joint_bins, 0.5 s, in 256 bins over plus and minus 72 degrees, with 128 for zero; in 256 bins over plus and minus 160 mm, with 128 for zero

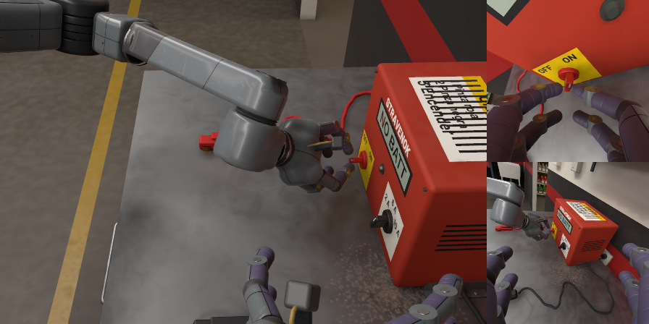R joints 26 54 -12 124 93 -57 54, 662 -127 291, 45 81 -38, 89 -38 25, 151, tips 22 -87 176, 22 87 176, -22 87 176, -22 -87 176. L joints 55 50 -61 101 -164 84 -59, 755 293 62, 67 45 -59, 0 -79 -61, 14, tips 22 16 176, 22 -17 176, -22 -17 176, -22 17 176. Torso joints 650. Camera 548 -381 710, 4 72 -69, 100 -4 1

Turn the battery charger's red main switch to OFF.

128 128 128 128 128 128 128 255 128 128 128 128 128 128 128 128 128 128 128 128 131 126 125 123 129 125 129 10 128 126 128 128 128 128 128 134 128 128 122 128 128
